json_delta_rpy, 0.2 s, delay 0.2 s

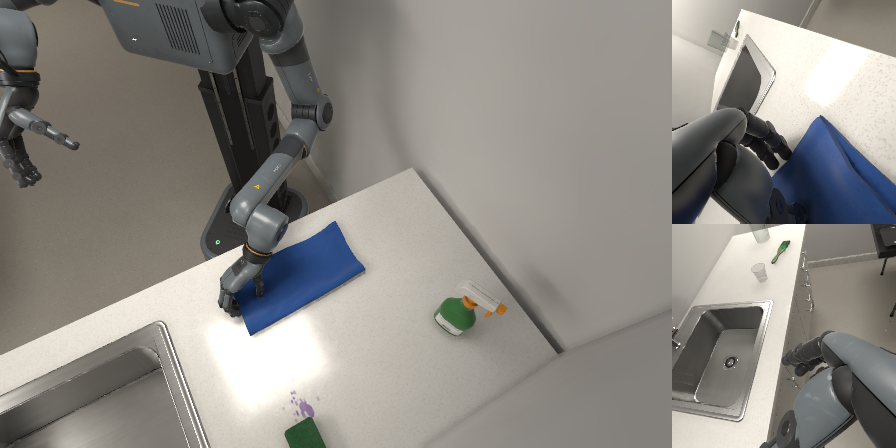R 476 -66 1264, 33 69 -65, 61 -68 -41, 96, tips 17 -13 122, 29 106 124, 6 107 125, -18 107 121. L 527 289 930, 29 26 -92, -70 72 -2, 47, tips 16 -15 123, 26 -78 125, 6 -79 124, -15 -78 121. Camera 781 560 1890, -47 -11 -88, -28 96 3

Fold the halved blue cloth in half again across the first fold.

{"left": {"position": {"x": -1.7, "y": 1.9, "z": 0.1}, "grip": 0.37, "thumb": {"thumb_x": -0.1, "thumb_y": -2.0, "thumb_z": 0.0}, "index": {"index_x": -0.2, "index_y": 1.8, "index_z": 0.2}, "middle": {"middle_x": 0.0, "middle_y": 2.4, "middle_z": 0.0}, "ring": {"ring_x": 0.8, "ring_y": 3.5, "ring_z": 0.0}}}
